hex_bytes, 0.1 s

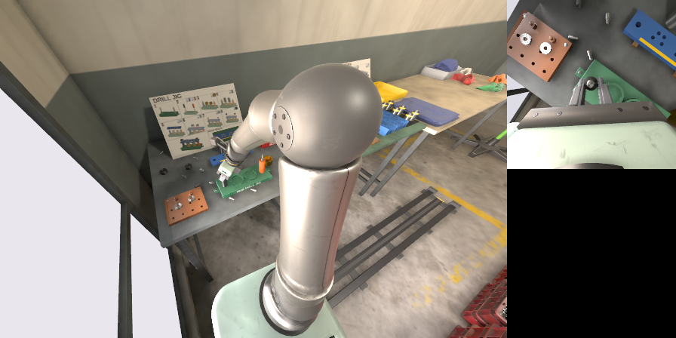R -119 516 458, -39 91 16, 38 0 93, 22. Base. Head -22 46. Camera 599, 0 72 69, 100 0 0

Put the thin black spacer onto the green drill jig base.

800800800800800800E7D800800800800800
